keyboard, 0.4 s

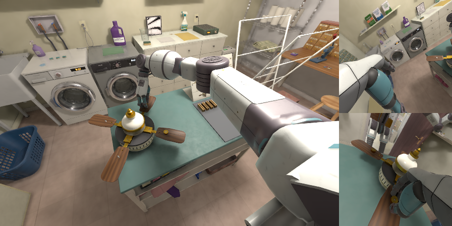R -158 564 631, 0 100 0, -27 0 -96, 20, tips 21 36 153, 34 77 154, 9 75 155. L -591 127 58, 0 100 0, 42 0 -91, 119, tips 21 14 152, 30 -130 154, 6 -130 154. Base. Head -25 46. Camera 684, 0 72 69, 100 0 0

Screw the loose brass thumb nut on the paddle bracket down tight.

R> d1 e38 x19 thumb 3 23 -8 index -2 -13 -4 middle -1 -8 -5
